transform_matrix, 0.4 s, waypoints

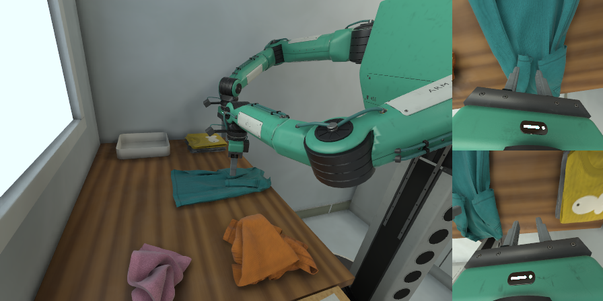R 524 -360 900, 0 -1 -100, 30 -95 1, 36. L 520 -158 850, 0 -1 -100, -17 -99 1, 36. Base. Camera 661 508 1227, -15 -90 -41, -99 13 8
right matrix: 0.954 0.300 -0.002 0.524 0.300 -0.954 -0.008 -0.360 -0.005 0.007 -1.000 0.900; gripper: 0.036
left matrix: 0.986 -0.165 -0.005 0.520 -0.165 -0.986 -0.008 -0.158 -0.004 0.008 -1.000 0.850; gripper: 0.036
base: 0.000 0.000 0.000

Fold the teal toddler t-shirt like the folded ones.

right matrix: 0.954 0.300 -0.002 0.524 0.300 -0.954 -0.007 -0.360 -0.004 0.006 -1.000 0.900
left matrix: 0.986 -0.165 -0.003 0.518 -0.165 -0.986 0.002 -0.147 -0.004 -0.001 -1.000 0.805; gripper: 0.041
